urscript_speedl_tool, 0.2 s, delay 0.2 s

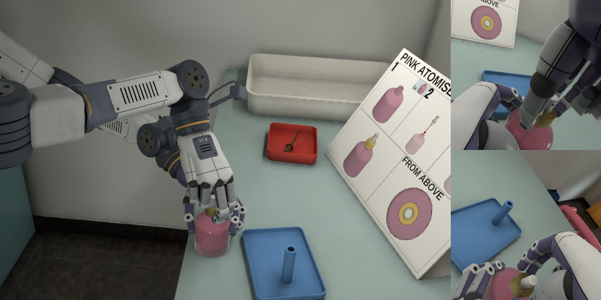R 2 555 680, 0 100 0, 45 0 -89, 35, tips 15 21 124, 24 71 125, 6 72 125, -10 40 64, -22 40 58. L 0 602 679, 4 47 -88, -100 1 -4, 58, tips 15 -11 124, 23 -84 126, 6 -85 125, -10 -43 56, -22 -42 51. Camera 1449, 2 54 84, 100 -4 0

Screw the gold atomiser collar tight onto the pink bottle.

speedl(in_tool([-0.001, -0.001, 0.000, 0.05, -0.02, -2.06]), a=5) # right
rq_move(165) # right
set_thumb([0.000, 0.000, 0.000]) # right
set_index([0.000, 0.000, 0.000]) # right
set_middle([0.000, 0.000, 0.000]) # right
set_ring([0.000, 0.000, 0.000]) # right
set_little([0.000, 0.000, 0.000]) # right
speedl(in_tool([0.000, 0.000, 0.000, 0.00, 0.00, 0.00]), a=5) # left
rq_move(141) # left
set_thumb([0.004, -0.033, -0.009]) # left
set_index([-0.002, 0.011, -0.002]) # left
set_middle([0.000, 0.015, -0.005]) # left
set_ring([0.000, 0.000, 0.000]) # left
set_little([0.000, 0.000, 0.000]) # left
